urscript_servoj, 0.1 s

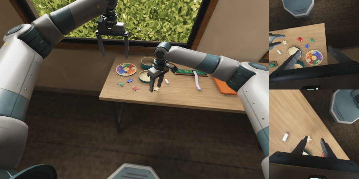R joints 81 22 -85 91 82 -92 25, 633 -69 50, 0 0 -100, -68 73 0, 60. L joints 94 28 -76 78 -90 106 -130, 697 190 235, 0 0 -100, 0 100 0, 128. Torso joints 628. Camera 135 10 572, 67 8 -74, 11 -99 0
servoj([1.4208, 0.3874, -1.4821, 1.5895, 1.4305, -1.6010, 0.4412]) # right
rq_move(135) # right
servoj([1.6454, 0.4970, -1.3247, 1.3632, -1.5666, 1.8584, -2.2664]) # left
rq_move(0) # left
set_torso([0.628])

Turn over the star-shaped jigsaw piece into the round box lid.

servoj([1.4136, 0.3837, -1.4841, 1.5630, 1.4224, -1.5927, 0.4251]) # right
